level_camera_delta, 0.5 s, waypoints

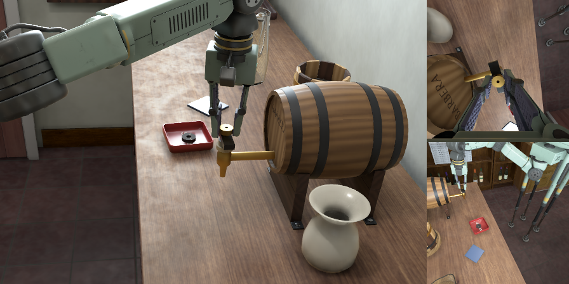R 51 464 819, 0 100 0, -99 0 13, 24. Camera 637, 3 52 85, 100 -6 0

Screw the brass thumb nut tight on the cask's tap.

R500500500500539500476
